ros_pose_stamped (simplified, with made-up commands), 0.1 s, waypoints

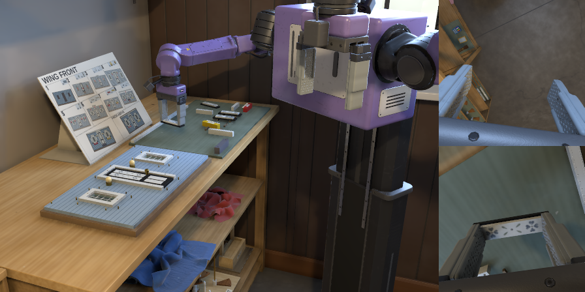R 223 -568 80, 0 0 -100, 31 -95 0, 71. L 401 301 395, 0 0 -100, 0 100 0, 94. Base. Camera 947 816 600, -51 -77 -37, -83 55 -1
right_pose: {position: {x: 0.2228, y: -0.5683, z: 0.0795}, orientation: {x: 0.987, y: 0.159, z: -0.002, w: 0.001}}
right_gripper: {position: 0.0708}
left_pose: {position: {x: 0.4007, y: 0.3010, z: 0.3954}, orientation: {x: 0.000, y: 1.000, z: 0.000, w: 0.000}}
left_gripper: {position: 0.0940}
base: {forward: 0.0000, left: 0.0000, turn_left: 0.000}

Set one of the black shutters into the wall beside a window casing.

right_pose: {position: {x: 0.2747, y: -0.5224, z: 0.0814}, orientation: {x: 0.988, y: 0.155, z: 0.002, w: 0.000}}
right_gripper: {position: 0.0610}
left_pose: {position: {x: 0.4014, y: 0.3006, z: 0.3953}, orientation: {x: 0.000, y: 1.000, z: 0.000, w: 0.000}}
